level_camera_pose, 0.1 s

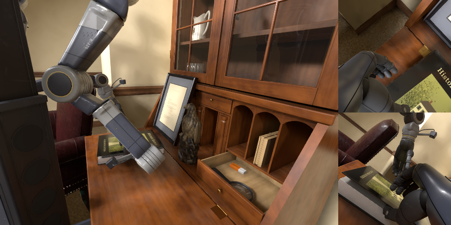R -173 355 588, -35 75 57, -39 -67 64, 33, tips 16 24 125, 21 71 125, 4 71 125, -12 72 122, -28 74 109. L -225 313 789, 52 71 -48, 5 -59 -81, 64, tips 15 -4 125, 21 -83 126, 4 -82 125, -12 -90 122, -27 -92 108. Camera 1127, 1 31 95, 100 -4 0
R457589397465575557461433564033t500500500i500500500m500500500r500500500l500500500 L444578447552571452505441419064t500500500i500500500m500500500r500500500l500500500

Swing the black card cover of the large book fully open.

R456584399465574557461433563025t498507498r500501500 L445570454551571451505441419070i500496500m500493500
